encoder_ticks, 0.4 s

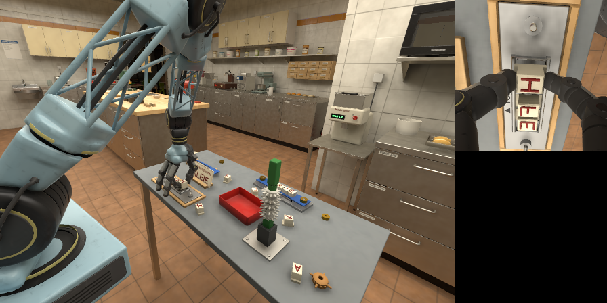R joints 30 39 57 125 -50 45 -108, 556 139 861, -1 -2 -100, -98 18 0, 25, tips 0 -26 175, 30 94 177, 0 22 178, -30 95 176. Torso joints 440. Camera 30 -464 1313, 76 53 -37, 58 -81 2
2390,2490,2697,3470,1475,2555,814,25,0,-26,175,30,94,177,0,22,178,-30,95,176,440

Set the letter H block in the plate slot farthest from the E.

2373,2503,2674,3473,1453,2539,832,10,0,-18,173,30,94,176,0,7,173,-30,95,176,440
